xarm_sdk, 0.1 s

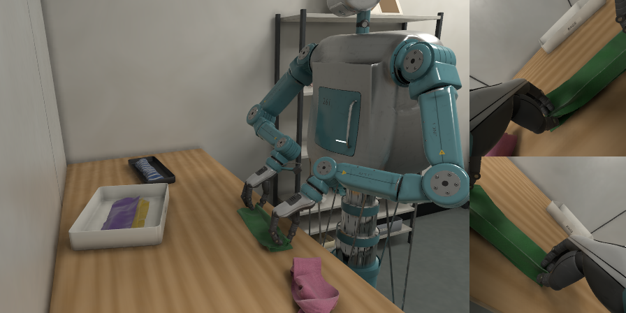R 345 -113 22, 8 -1 -100, 99 -11 8, 15, tips 15 32 125, 21 62 126, 4 62 125. L 371 118 22, 8 -1 -100, -99 11 -8, 15, tips 15 -32 125, 21 -61 125, 4 -62 125. Base. Camera 839 903 532, -37 -89 -29, -92 39 -2
right.set_servo_cartesian([345.5, -113.0, 22.3, 175.7, 0.0, 83.7])
right.set_gripper_position(133)
right.move_thumb(14.9, 31.6, 124.6)
right.move_index(21.4, 61.5, 125.6)
right.move_middle(3.9, 61.6, 125.4)
left.set_servo_cartesian([371.5, 117.7, 22.5, -175.6, 0.2, -96.2])
left.set_gripper_position(131)
left.move_thumb(14.7, -31.8, 124.7)
left.move_index(21.0, -61.2, 125.3)
left.move_middle(4.2, -61.9, 125.3)
base.move(0.0, 0.0, 0.0)

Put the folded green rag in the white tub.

right.set_servo_cartesian([345.5, -113.0, 22.0, 176.0, 0.1, 83.7])
right.set_gripper_position(138)
right.move_thumb(15.4, 31.5, 124.3)
right.move_index(21.4, 62.2, 125.7)
right.move_middle(4.0, 62.1, 125.4)
left.set_servo_cartesian([371.5, 117.9, 22.2, -175.9, 0.0, -96.2])
left.set_gripper_position(133)
left.move_thumb(14.5, -31.9, 124.9)
left.move_index(20.9, -61.5, 125.3)
left.move_middle(4.2, -62.3, 125.4)
base.move(0.1, 0.2, 0.0)
